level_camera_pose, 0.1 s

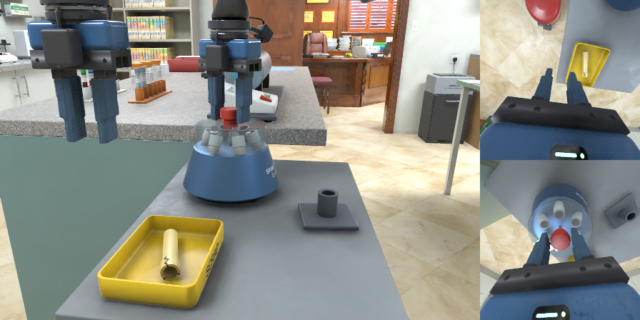R -18 129 647, 0 100 0, 84 1 -54, 43. L -178 108 442, 0 100 0, 99 0 -16, 31. Base. Camera 271, 0 31 95, 100 0 0
R496532412500600500584501446043 L456527360500600500599500484031 B500500500

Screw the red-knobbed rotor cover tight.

R496532412500600501600500494043
